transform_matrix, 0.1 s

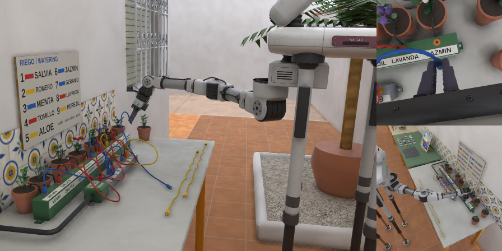R 971 -270 164, 45 8 -89, 19 -98 1, 12. Base. Camera 89 1435 592, 31 -92 -23, -95 -32 2
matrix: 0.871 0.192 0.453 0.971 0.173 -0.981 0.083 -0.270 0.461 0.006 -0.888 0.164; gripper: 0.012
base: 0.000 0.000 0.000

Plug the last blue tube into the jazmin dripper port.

matrix: 0.830 0.061 0.555 0.991 0.058 -0.998 0.023 -0.261 0.555 0.013 -0.832 0.155; gripper: 0.000
